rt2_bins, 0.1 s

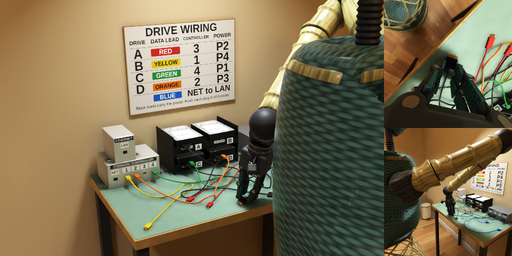R 479 -71 26, 25 6 -97, 88 40 25, 23. Base. Camera -493 692 619, 82 -49 -30, -52 -85 -3

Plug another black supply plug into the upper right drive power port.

0 128 128 128 128 128 128 204 128 128 128
